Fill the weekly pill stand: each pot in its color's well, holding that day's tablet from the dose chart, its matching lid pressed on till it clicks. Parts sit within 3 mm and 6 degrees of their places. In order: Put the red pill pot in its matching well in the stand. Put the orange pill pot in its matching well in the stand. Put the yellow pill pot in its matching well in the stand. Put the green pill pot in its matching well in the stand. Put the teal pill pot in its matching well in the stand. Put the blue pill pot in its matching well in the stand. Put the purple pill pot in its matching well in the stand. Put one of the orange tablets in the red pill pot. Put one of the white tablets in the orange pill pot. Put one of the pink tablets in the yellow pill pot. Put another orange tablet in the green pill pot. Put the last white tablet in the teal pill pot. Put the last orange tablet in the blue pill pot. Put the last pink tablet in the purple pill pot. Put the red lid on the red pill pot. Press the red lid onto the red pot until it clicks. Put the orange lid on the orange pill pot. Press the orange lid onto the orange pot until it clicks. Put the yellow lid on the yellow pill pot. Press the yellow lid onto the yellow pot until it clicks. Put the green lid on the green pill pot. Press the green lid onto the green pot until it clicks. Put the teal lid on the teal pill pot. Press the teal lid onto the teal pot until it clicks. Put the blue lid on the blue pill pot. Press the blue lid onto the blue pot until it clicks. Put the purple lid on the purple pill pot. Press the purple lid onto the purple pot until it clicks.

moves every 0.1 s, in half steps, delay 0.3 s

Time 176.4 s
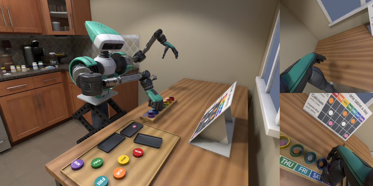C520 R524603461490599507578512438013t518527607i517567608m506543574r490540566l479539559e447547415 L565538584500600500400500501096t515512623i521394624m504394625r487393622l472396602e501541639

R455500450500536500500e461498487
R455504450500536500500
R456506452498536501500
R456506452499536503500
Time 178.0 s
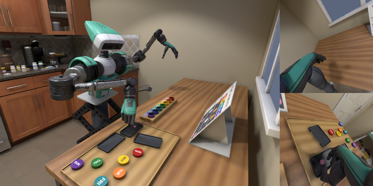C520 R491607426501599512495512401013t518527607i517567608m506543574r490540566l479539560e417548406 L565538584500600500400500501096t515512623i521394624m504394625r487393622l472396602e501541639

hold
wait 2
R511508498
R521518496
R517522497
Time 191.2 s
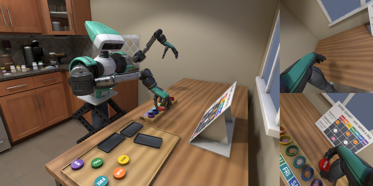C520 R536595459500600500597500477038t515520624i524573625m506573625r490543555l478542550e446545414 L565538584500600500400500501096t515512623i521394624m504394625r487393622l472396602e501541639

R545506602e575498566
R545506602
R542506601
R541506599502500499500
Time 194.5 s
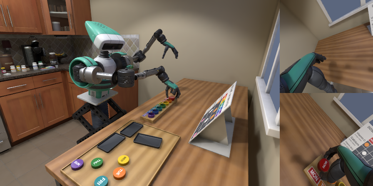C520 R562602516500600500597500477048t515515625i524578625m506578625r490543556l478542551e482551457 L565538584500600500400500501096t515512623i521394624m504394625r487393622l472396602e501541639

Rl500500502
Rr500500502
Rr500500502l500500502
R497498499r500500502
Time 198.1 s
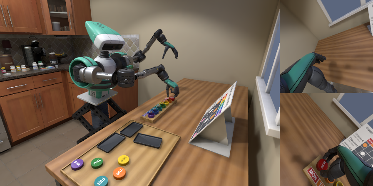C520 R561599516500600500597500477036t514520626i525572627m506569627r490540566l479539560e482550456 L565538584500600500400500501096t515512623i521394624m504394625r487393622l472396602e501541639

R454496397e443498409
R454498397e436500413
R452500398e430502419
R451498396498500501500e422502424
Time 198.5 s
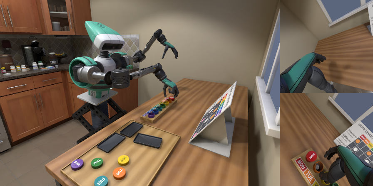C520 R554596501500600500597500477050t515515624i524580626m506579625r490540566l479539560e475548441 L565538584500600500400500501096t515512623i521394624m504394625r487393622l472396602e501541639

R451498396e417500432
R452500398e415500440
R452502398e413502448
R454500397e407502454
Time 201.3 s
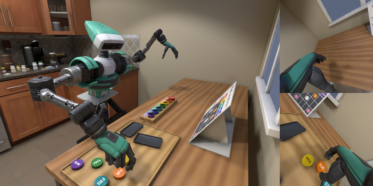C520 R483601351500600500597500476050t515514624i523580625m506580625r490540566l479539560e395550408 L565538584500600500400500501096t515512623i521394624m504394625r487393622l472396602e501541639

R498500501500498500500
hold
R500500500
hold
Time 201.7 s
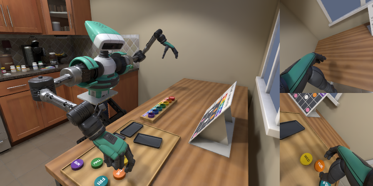C520 R483601351500600500597500476050t515514624i523580625m506580625r490540566l479539560e395550408 L565538584500600500400500501096t515512623i521394624m504394625r487393622l472396602e501541639

hold
R501502502
R503514505
R503528508
R501534506
R501530502t500504500i500497500m500497500
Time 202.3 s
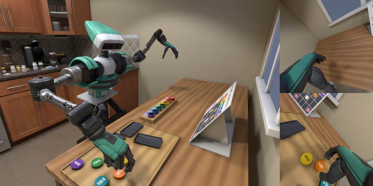C520 R483601351500600500597500477050t515514624i523580625m506580625r490540566l479539560e395550408 L565538584500600500400500501096t515512623i521394624m504394625r487393622l472396602e501541639

R500522500t500509500i500492500m500492500
R500514500t500512500i500488500m500488500
Rt500501500i500499500m500499500
R498506501t501506499i500500499m500499499r500500499l500500499
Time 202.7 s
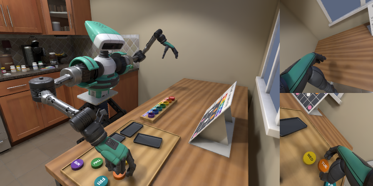C520 R483608352500600500597500477047t515516624i523578625m506578625r490540566l479539560e396551408 L565538584500600500400500501096t515512623i521394624m504394625r487393622l472396602e501541639

Rt501512498i500498499m500497498r500500497l501500497
Rt502514497i499495499m500495498
R500500500m500494499r500500497l501501497
R503478501t501514497i499494499m500492498r500500497l501500498
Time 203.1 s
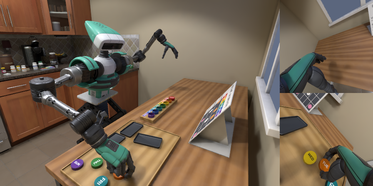C520 R483609352500600500597500477040t515519624i524574625m506575625r490540565l479539559e395551408 L565538584500600500400500501096t515512623i521394624m504394625r487393622l472396602e501541639

R503450505l500500498
R510430527i500493499r500500497l500500498
R521428553l500500498
R533448576r500501497l500501498
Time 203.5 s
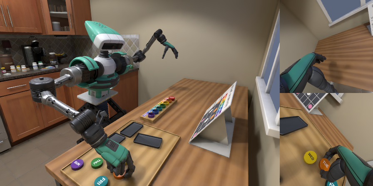C520 R484606352500600500597500477038t515521624i523574625m506575625r490540561l479540555e395551408 L565538584500600500400500501096t515512623i521394624m504394625r487393622l472396602e501541639

R542476589
R545492594
R545498597r499501499l500501498
R545500597500500500500
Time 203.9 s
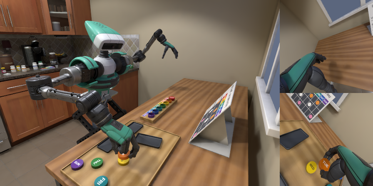C520 R488594362500600500597500477038t515521624i524574625m507575625r491540559l479540553e392549409 L565538584500600500400500501096t515512623i521394624m504394625r487393622l472396602e501541639

R545500597
R545500597r500501499
R546500599
R545500597e542500492
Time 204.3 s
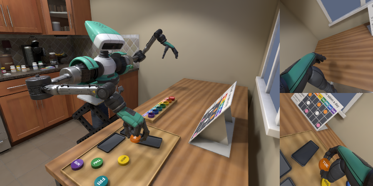C520 R499593386500600500597500477038t515521624i524573625m507575625r490541557l478541551e394549408 L565538584500600500400500501096t515512623i521394624m504394625r487393622l472396602e501541639

R545500597e545498493
R545500597
R545502597
R545502597
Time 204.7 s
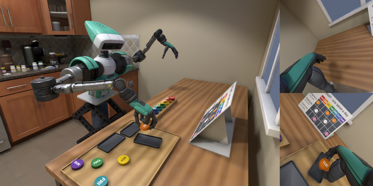C520 R508593405500600500597500477038t515521624i524573625m507575625r490542556l478541551e400550407 L565538584500600500400500501096t515512623i521394624m504394625r487393622l472396602e501541639

R545502597
R545504597500502500500e580502507
R545504597e583500512
R545504597e584504518
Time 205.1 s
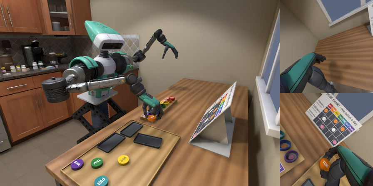C520 R519594428500600500597500477038t515521624i524573625m507575625r490542556l478541551e417552406 L565538584500600500400500501096t515512623i521394624m504394625r487393622l472396602e501541640

R545506597e587506526
R545506597e588506532
R545506597e589506541
R545506597502500499500e586504547
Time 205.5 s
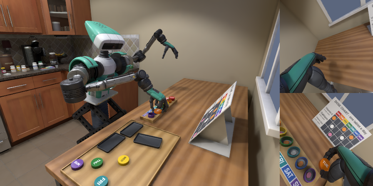C520 R528595447500600500597500476038t515521624i524573625m507575625r490542556l478541551e431552409 L565538584500600500400500501096t515512623i521394624m504394625r487393622l472396602e501541639

R545504597e580502552
R545506597e580504560
R545506597e575504566
R542506594e570502570
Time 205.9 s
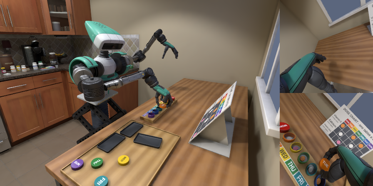C520 R538596468500600500597500476038t515521624i524573625m507575625r490542556l478541551e450553417 L565538584500600500400500501096t515512623i521394624m504394625r487393622l472396602e501541639

R538504587e559500567
R529504569
R521500548
R510502524
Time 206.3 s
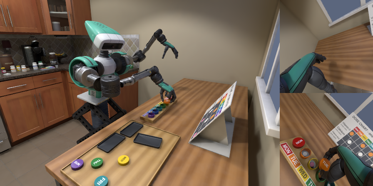C520 R548597489500600500597500476038t515521624i524573625m507575625r490542556l478541551e467554431 L565538584500600500400500501096t515512623i521394624m504394625r487393622l472396602e501541639

hold
hold
hold
hold
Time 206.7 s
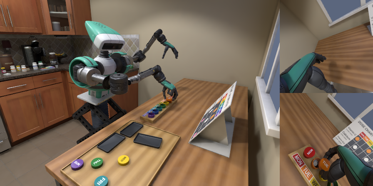C520 R554598500500600500597500476038t515521624i524573625m507575625r490542556l478541551e474554440 L565538584500600500400500501096t515512623i521394624m504394625r487393622l472396602e501541639

hold
hold
R502504522
R504508540
R503512531
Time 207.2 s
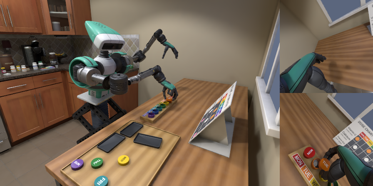C520 R554598500500600500597499476038t515521624i524573625m507575625r490542556l478541551e474554440 L565538584500600500400500501096t515512623i521394624m504394625r487393622l472396602e501541639

R500510512
R501508502
R500508500
R499508498
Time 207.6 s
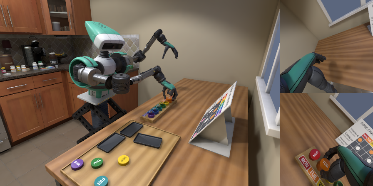C520 R554600506500600500597500477038t515521624i524573625m507575625r490542556l478541551e476555444 L565538584500600500400500501096t515512623i521394624m504394625r487393622l472396602e501541639

R500506500t500510499i499495500m500494499r500501500
Rt500503500i500498500m500498500
Rt500499500i500501500m500501500r500499500
Ri500502500r500499500
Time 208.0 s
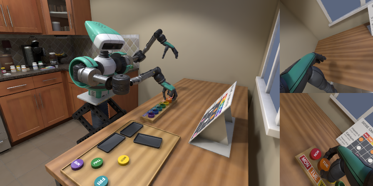C520 R554602506501600500597499477038t515521624i524574625m507575625r490542556l478541551e476556444 L565538584500600500400500501096t515512623i521394624m504394625r487393622l472396602e501541639

Rt500499500i500502500m500502500
Rt500498500i500503500m500503500
hold
Rt500498500m500501500r500500501l500499501
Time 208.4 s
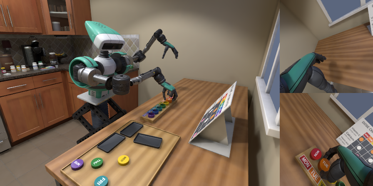C520 R554602506501600500597499477042t515519624i524575625m507576625r490542556l478541551e476556445 L565538584500600500400500501096t515512623i521394624m504394625r487393622l472396602e501541639

Rt500498500r500498503l501498503
Rt500498500r500499506l500499505
Rl500499504
Rr500500503
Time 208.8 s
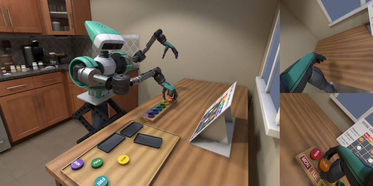C520 R554602506501600500597499477046t515517624i524578625m507578625r490541557l478541551e476556445 L565538584500600500400500501096t515512623i521394624m504394625r487393622l472396602e501541639

Rr500500502l500500502
Rr500500502
Rr500500502l501500502
R497498499r500500502
R497486499r500500502l500500502
R500474500t500503500i499497500m500497500l500500502
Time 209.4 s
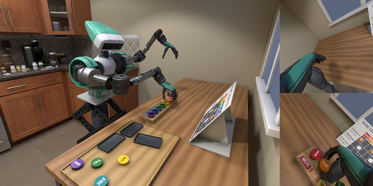C520 R554602506501600500597499477047t515516624i524578625m507578625r490540564l478539557e476556445 L565538584500600500400500501096t515512623i521394624m504394625r487393622l472396602e501541639

R500478500t500508500i499491500m500492500
Rt500512500i500488500m500488500
Rt500511500i500489500m500488500
Rt500503500i500494500m500495500
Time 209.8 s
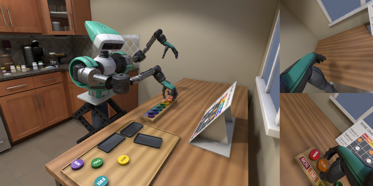C520 R554599506501600500597499477041t515518624i524574625m507575625r490540566l478539560e476555444 L565538584500600500400500501096t515512623i521394624m504394625r487393622l472396602e501541639

Rt500503500i500497500m500497500
Ri500498499m500498499
Rt501512497i499494498m499493498r500500498l500500498
R500502500t500501500i500499500m500499500r499500500l501500500
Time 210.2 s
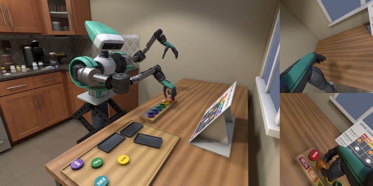C520 R554599506501600500597499477022t515527624i524564626m507565625r490540566l479539560e476555444 L565538584500600500400500501096t515512623i521394624m504394625r487393622l472396602e501541639

R500504500t501508498i500497499m500497499r500500499l500500499
R500508500t500496501i501503501m500503501r500500501l500500501
R500516500t500497501e500500500
R498522501i500503501
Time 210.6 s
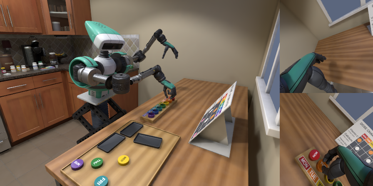C520 R554599506501600500597499477013t515533623i523561625m506561624r490540565l479539559e476555444 L565538584500600500400500501096t515512623i521394624m504394625r487393622l472396602e501541639

R497524499
R499530498499500503500t500497501i500503501
R499532498t500496501m501502501
Rt500495501i500503501
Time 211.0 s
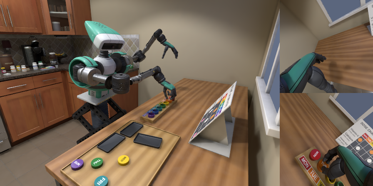C520 R554601506502600500597498477014t515533623i523561625m506562624r490540566l478539560e476555444 L565537584500600500400500501096t515512623i521394624m504394625r487393622l472396602e501541639

Rt500495502i500504502m501503502
Rt500494502
R498530497i501505501m500503502
R498520497t500493502i501505501
R499508498t500492502i501505501
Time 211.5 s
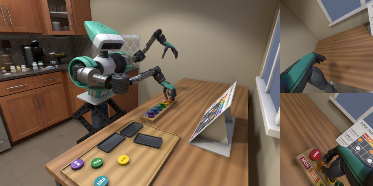C520 R554601506502600500597498477014t515533623i523561625m507562624r490540566l478539560e476555444 L564538584500600500400500501096t515512623i521394624m504394625r487393622l472396602e501541639

R499496498t500491502i501505501m500503502
R497484495t500489501i501507501m500506501
R488474477t500489500i500512500m500512501
R478472457t500490499i500511499m500513499
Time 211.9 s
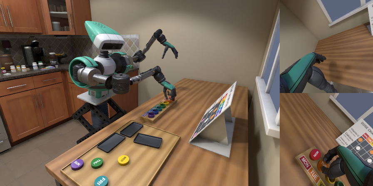C520 R554600506500600500597500477021t515529625i524565626m506564626r490540566l478539560e476555444 L565538584500600500400500501096t515512623i521394624m504394625r487393622l472396602e501541639

R465482430t500492499i499510499m500511499e458490437
R457492409i500505500e442492423
R452498398e431498420
R451500399e424502425
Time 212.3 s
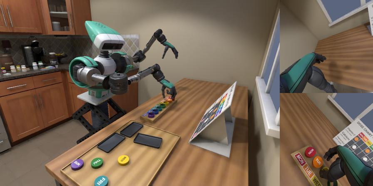C520 R551596500500600500597500476044t515518625i524576625m507576626r490540566l478539560e474554440 L565538584500600500400500501096t515512623i521394624m504394625r487393622l472396602e501541639

R451500399e417502432
R452500400m500499500e412500439
R452500400e410498448
R451500399e407498454
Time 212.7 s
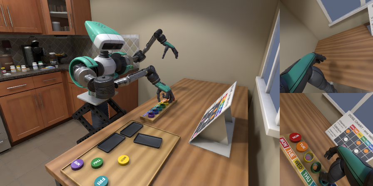C520 R540595478500600500597500476050t515514624i524580626m507580625r490540566l478539560e459553423 L565538584500600500400500501096t515512623i521394624m504394625r487393622l472396602e501541639

R451500399e405496461
R452502400498500501500e405496470
R452502400e405496477
R452502400e408494485
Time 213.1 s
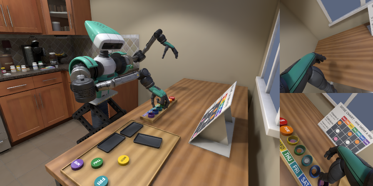C520 R528595453500600500597500476050t515514624i524580626m507579625r490540566l478539560e434553409 L565538584500600500400500501096t515512623i521394624m504394625r487393622l472396602e501541640

R452504400e412494492
R452504400e416492498
R451506399
R452506400
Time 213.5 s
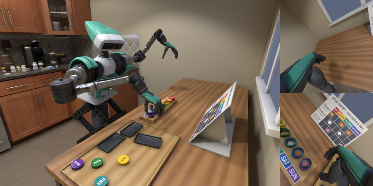C520 R519596434500600500597500477050t515514624i524580626m507579625r490540566l478539560e419552406 L565538584500600500400500501096t515512623i521394624m504394625r487393622l472396602e501541639

R450508402
R452506400
R452508400
R452508400
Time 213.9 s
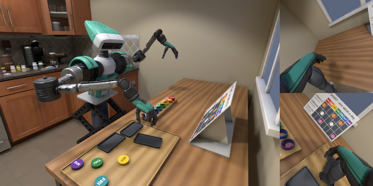C520 R508597413500600500597500476050t515514624i524580626m507579625r490540566l478539560e401550407 L565538584500600500400500501096t515512623i521394624m504394625r487393622l472396602e500540640

R452508400
R453508402
R454506404500498500500
R455506410
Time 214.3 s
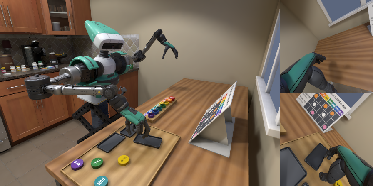C520 R497599391500600500597500476050t515514624i524580626m507579625r490540566l478539560e391549409 L565538584500600500400500501096t515512623i521394624m504394625r487393622l472396602e500540640

R465506430
R476504451
R487502475
hold
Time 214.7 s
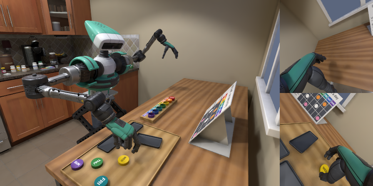C520 R487601371500600500597500477050t515514624i524580626m507579625r490540566l478539560e387548410 L565538584500600500400500501096t515512623i521394624m504394625r487393622l472396602e500540640

hold
hold
hold
hold
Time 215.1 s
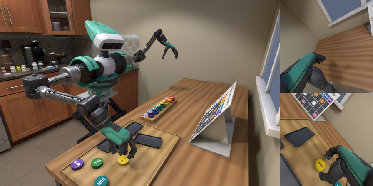C520 R484601366500600500597500477050t515514624i524580626m507579625r490540566l478539560e387548410 L565538584500600500400500501096t515512623i521394624m504394625r487393622l472396602e500540640

hold
R505514504
R508530509
R505536508
R501530502t500503500i500497500m500497500
R500522500t500509500i500491500m500491500
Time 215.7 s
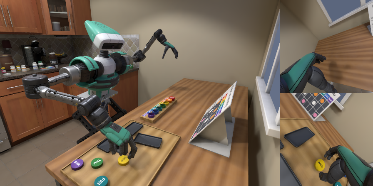C520 R485602366500600500597500477050t515514624i524580626m507579625r490540566l478539560e388548410 L565538584500600500400500501096t515512623i521394624m504394625r487393622l472396602e500540640

R500514500t500512500i500488500m500488500
R500506500t500501500i500498500m500499500
Rt500506499i499500499m500498499r500500499l501500499
Rt501512498i499498499m500496498r500500497l501500497
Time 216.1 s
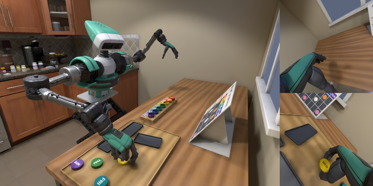C520 R486609367500600500597500477041t515519624i524575626m507574626r490540566l478539560e389549410 L565538584500600500400500501096t515512623i521394624m504394625r487393622l472396602e500540640

Rt501514497i499496499m500494498
R500500500r500500497l501500497
R501476502t501514497i499493499m499491498r500500497l501500498
R503448508l500500498
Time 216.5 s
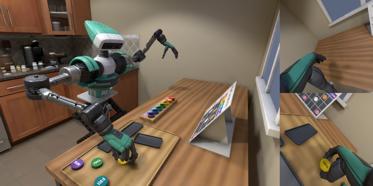C520 R485609367500600500597500477039t515519624i524573625m507574625r490540565l479539559e388549410 L565538584500600500400500501096t515512623i521394624m504394625r487393622l472396602e500540640

R513430532t500513498r500500497l500500498
R527432561t500511498i500494499m500492498l500500498
R540456583t500510498i500495499m500493498r500501497l500501498
R548482595t500512498l500501498
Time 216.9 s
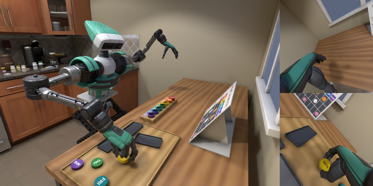C520 R486604368500600500597500477037t516521624i523573625m506574625r490540561l479539555e388549410 L565538584500600500400500501096t515512623i521394624m504394625r487393622l472396602e500540640

R548496600t500514497i499495499m500492498r500501498
R548498600t500515497l500501499
R549500601i499494499r499501499l500501499
R549500601e546502487
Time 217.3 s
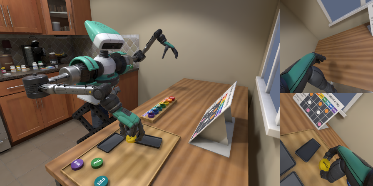C520 R494594385500600500597500477038t515520624i524572625m506573625r490541558l479540553e389548410 L565538584500600500400500501096t515512623i521394624m504394625r487393622l472396602e500540640

R549500601r500501499l500501499
R549500601
R549502601
R548502600r499501499
